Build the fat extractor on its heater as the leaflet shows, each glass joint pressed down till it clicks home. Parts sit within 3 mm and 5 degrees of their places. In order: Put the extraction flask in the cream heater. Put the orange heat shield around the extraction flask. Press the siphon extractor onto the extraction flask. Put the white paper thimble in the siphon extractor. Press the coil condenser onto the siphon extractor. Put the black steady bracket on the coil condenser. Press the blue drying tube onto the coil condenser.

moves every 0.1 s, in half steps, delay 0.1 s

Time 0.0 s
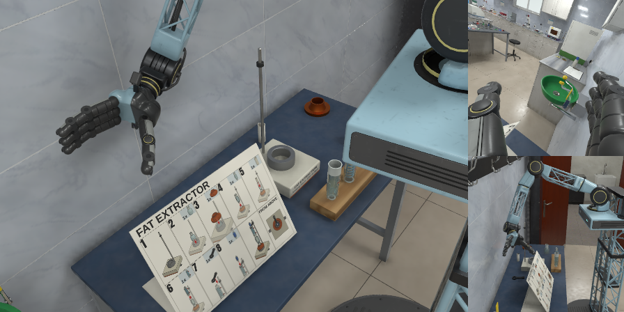C541 R418645423469516406407474526152t500408676i530590678m500590678r470590678e500535498

hold
Ri500503499r500503499
Ri500513494r500513494
Ri500520490r500520490
Ri500528483r500528483
Ri500522485r500522485
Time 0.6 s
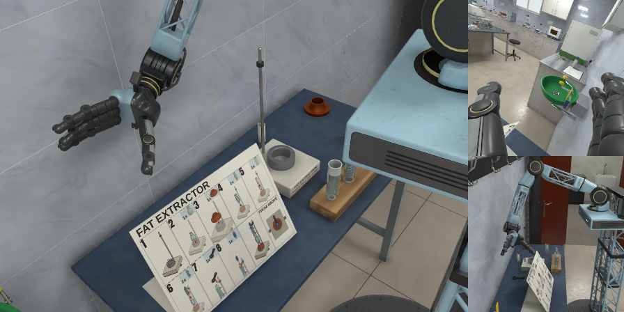C541 R418645424469516406407474526152t500408676i530605671m500590678r470605671e500535498

Ri500512491r500512491
Ri500506494r500506494
hold
hold
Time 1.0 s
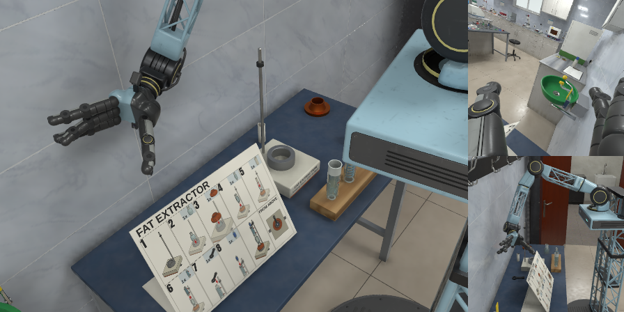C541 R418645424469516406407474526152t500407676i530621660m500590678r470621660e500535498

R504494505500502500500t500504500m500497500
R511488513503504499500t500507500m500493500
R525480526505510498500t500510500m500490500
R541478543507518495500t500510500m500490500
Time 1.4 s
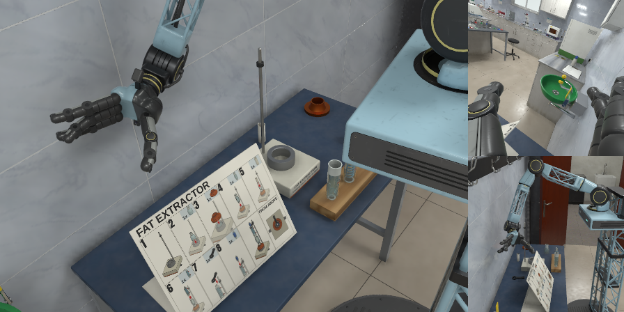C541 R420644425467518407407474528149t500413676i530619662m500585679r470619662e502534499

R553476559510524494500t500510499m500490499
R560474567511530492500t500508499m500490499e576420514
R562474568512532490500t500507499m500489499e578416506
R560476562513532489500t500506500m500489500
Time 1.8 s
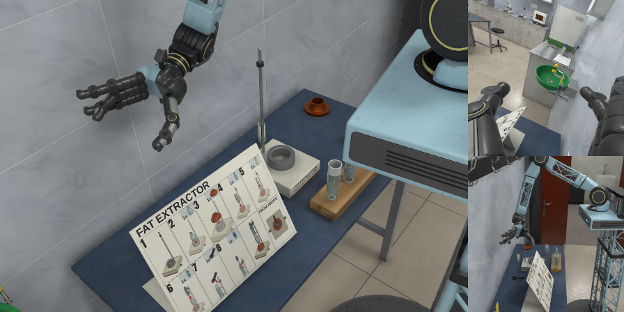C541 R430639438451526417413476544124t500424676i530619662m500571678r470619662e515520503

R557478561514532487500t500507500m500489500
R553480559512532486500t500507500m500489500
R550480555511532488500t500508500m500489500
R548482552511534488500t500509500m500489500
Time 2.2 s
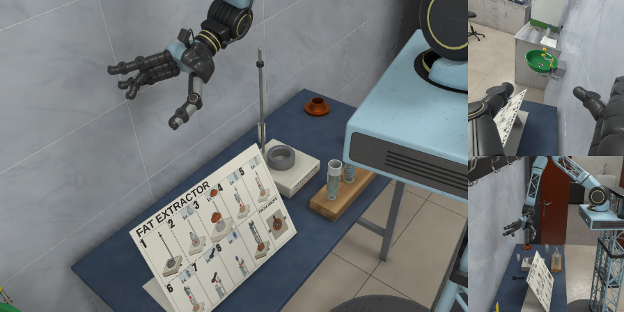C541 R442635451436538433424479561104t500431676i530619662m500558678r470619662e531504502

R548484552510534485500t500509500m500488500
R548484552508534484500t500509500m500489500
R544484550506532483500t500509500m500495500
R544484550506534485500t500509500m500496500
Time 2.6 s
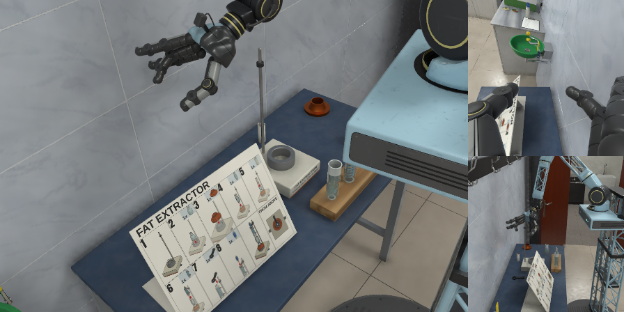C541 R451631463426549454439482577081t500440676i530619662m500545678r470619662e543491496

R542486549506534485500t500509500
R544488550505534482500t500509500
R542488549503534481500t500501500
R542488549502534483500t500507499i500504497m500487498r500504497
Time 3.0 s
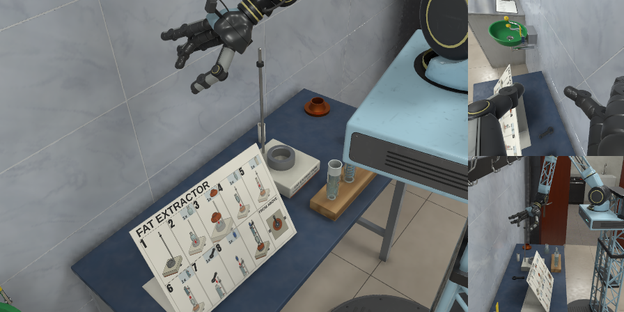C541 R459629473424558472456485588070t500449676i530619662m500543678r470619662e550480487

R542488549502534483500t500501500i500506495m500499500r500506495
R541488551502534483500t500505500
R541488551500534482500m500506501
R543490551498534483500t500503500
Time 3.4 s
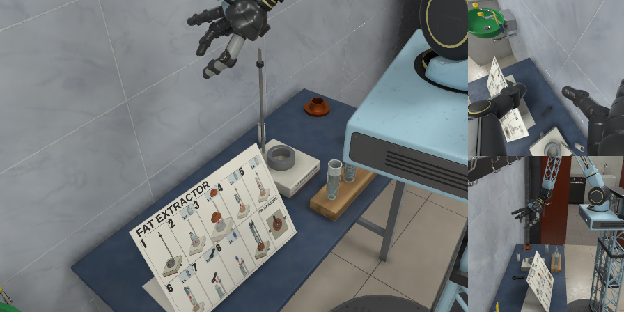C541 R469627483427567491477489597063t500453676i530624658m500539677r470624658e555471476

R544490554498534483500
R546492555498534483500
R545492557496534482500
R546492560495534484500e527484482
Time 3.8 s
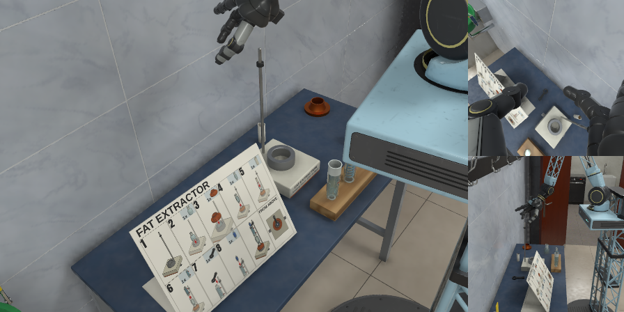C541 R480625497436577508504493600063t500455676i530625657m500542678r470625657e559466468

R548492563492534485500e531488491
R553494568492534485500e533492497
R548494563494530486500e528496499
R541496552495524488500e522498500
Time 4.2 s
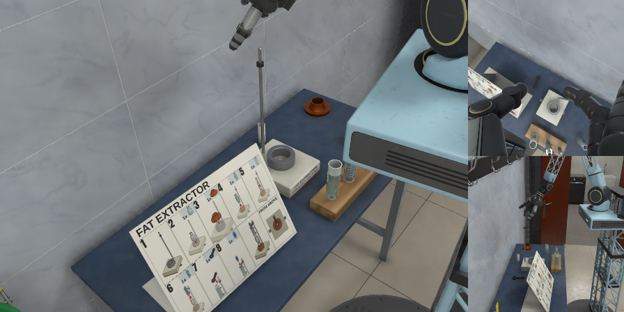C541 R490624510448584517527497596063t500455676i530625657m500542678r470625657e566463465

R536496548494520490500e518500505
R533498544495518493500e517500506
R533498542496516494500e509500505
R530498538496514494500e493500496
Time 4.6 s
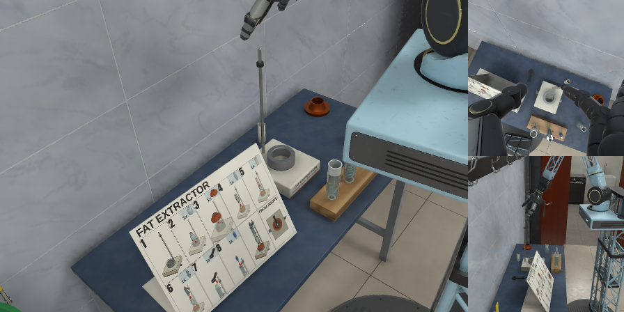C541 R498624520456587520541499591063t500455676i530625657m500542678r470625657e570463466

R520498526497512496500e481498488
R507500508
R499500497499502497500
hold
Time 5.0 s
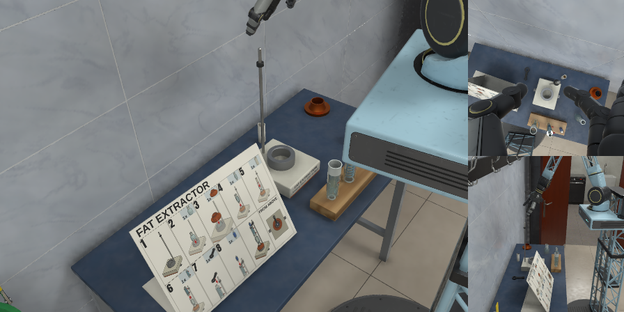C541 R501624524459589521547500588063t500455676i530625657m500542678r470625657e569463465

hold
hold
R506502501500502500500
R514504503
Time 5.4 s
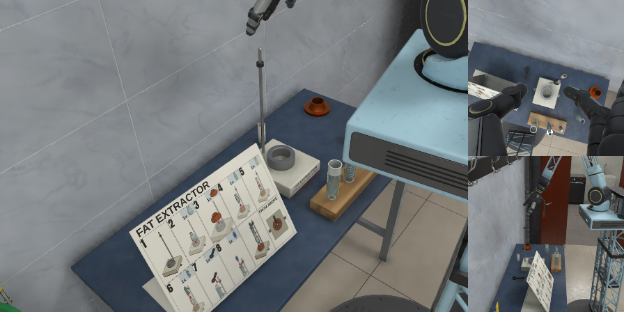C541 R501624524460589521547500588063t500455676i530625657m500542678r470625657e567462465

R521512507
R525520508501502503500
R527526509501504503500
R531528509
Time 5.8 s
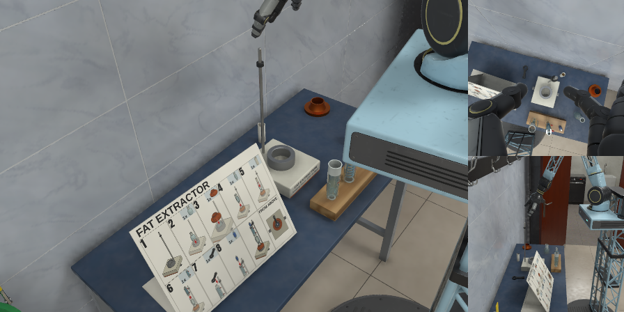C541 R506627525460589522548500588063t500455676i530625657m500542678r470625657e570463468

R539540511500504500500
R553552516501508503500
R562564523503510504500
R569570527503510504500
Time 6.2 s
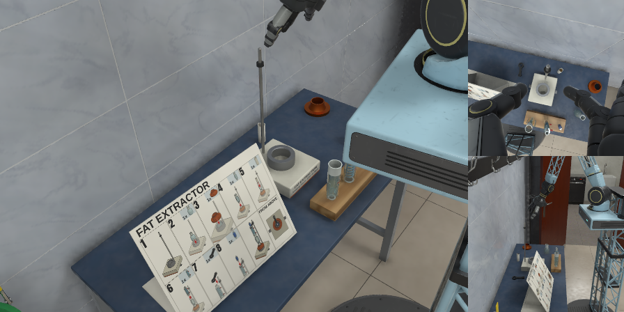C541 R515636529459588524552500586063t500455676i530625657m500542678r470625657e566467473

R573576524504512502500
R576578523504514502500e474558577
R573580524503514504500e482566583
R573580524503514504500e487574586
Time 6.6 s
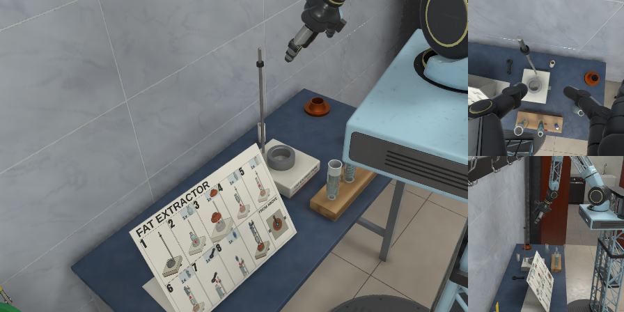C541 R528650533459587529558500582063t500455676i530625657m500542678r470625657e559477488

R573582524504514505500e492580586
R571582523505514503500e499586585
R570582520505514503500e505590581
R568582521504516505500e513594579
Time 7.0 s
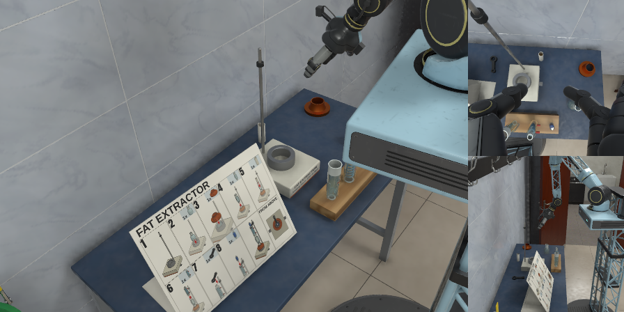C541 R545669539460585535566500575063t500455676i530625657m500542678r470625657e558494506

R568584521504516505500e520598575
R568584521504514502500e527600570
R568586521504514502500e532600564
R566586520505514503500e537602559
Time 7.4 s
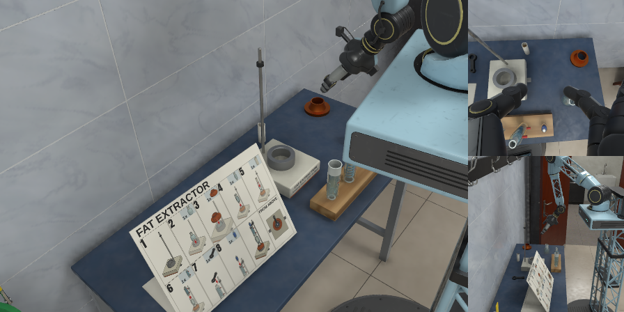C541 R560687544462583541574500568063t500455676i530625657m500542678r470625657e563514522

R566586520505514503500
R565586522504512502500
R563586521504512502500
R561584520504510502500e549598532
